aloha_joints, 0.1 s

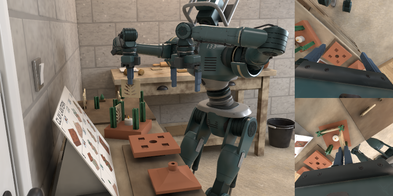R joints 99 38 -81 103 100 -102 -57, 440 -143 230, 1 0 -100, -83 -56 0, 6. L joints 112 43 -92 110 -71 96 -113, 405 159 246, 0 0 -100, 0 100 0, 110. Torso joints 392. Base. Camera 1225 907 479, -62 -74 -24, -76 65 -3
[1.950, 0.755, -1.612, 1.919, -1.236, 1.681, -1.965, 1.00, 1.727, 0.658, -1.415, 1.791, 1.741, -1.787, -1.003, 0.05, 0.392, 0.000, 0.000, 0.000]

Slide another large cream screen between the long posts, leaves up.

[1.949, 0.755, -1.612, 1.919, -1.236, 1.680, -1.965, 1.00, 1.711, 0.662, -1.421, 1.800, 1.726, -1.773, -1.000, 0.05, 0.392, 0.000, 0.000, 0.000]
